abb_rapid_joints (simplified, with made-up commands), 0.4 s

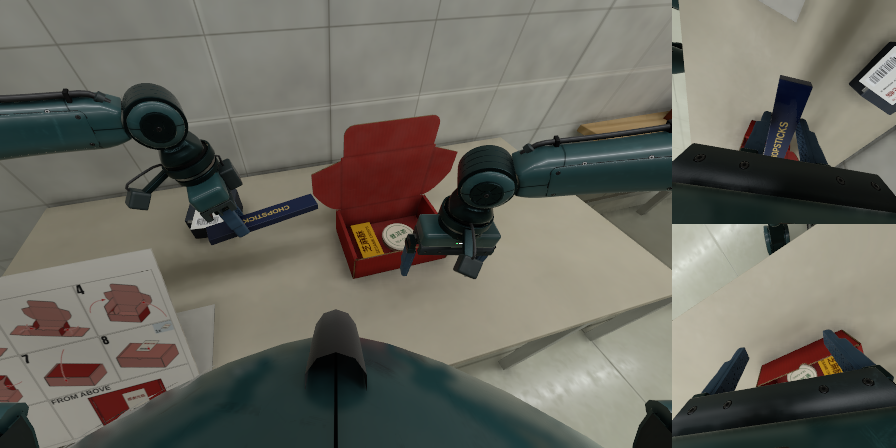R joints 105 48 -119 122 89 -69 73, 373 -183 153, 0 1 -100, 1 100 1, 104. L joints 104 52 -107 114 97 -69 -4, 434 176 213, 8 -19 -98, 90 44 -1, 35. Torso joints 442. Base. Head 0 48. Camera 108 0 568, 67 0 -74, 0 -100 0
T_ROB_R: MoveAbsJ [105.4,47.5,-119.3,122.3,89.4,-68.9,72.6], v10, fine, tool0;
T_ROB_R: g_MoveTo 104.3;
T_ROB_L: MoveAbsJ [103.8,52.2,-106.9,113.7,97.0,-69.4,-4.3], v10, fine, tool0;
T_ROB_L: g_MoveTo 35.1;
Set_torso [441.9];
Set_base [0.0,0.0,0.0];
Set_head [0.0,48.0];

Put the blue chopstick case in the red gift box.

T_ROB_R: MoveAbsJ [105.4,47.6,-119.3,122.2,89.4,-68.8,72.5], v100, fine, tool0;
T_ROB_L: MoveAbsJ [103.8,52.2,-106.9,113.6,97.0,-69.4,-4.3], v80, fine, tool0;
T_ROB_L: g_MoveTo 32.2;
Set_base [7.9,-45.6,2.5];
